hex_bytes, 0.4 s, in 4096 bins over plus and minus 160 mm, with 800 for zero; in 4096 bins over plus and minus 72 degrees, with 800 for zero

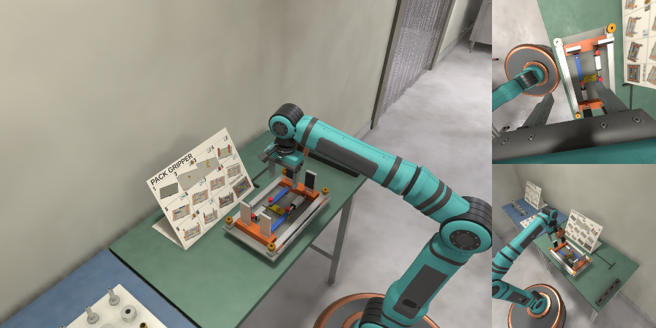R 106 818 921, 0 100 0, -77 0 64, 80. Base. Camera 1130, -1 63 77, 100 2 0

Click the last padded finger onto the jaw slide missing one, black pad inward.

done
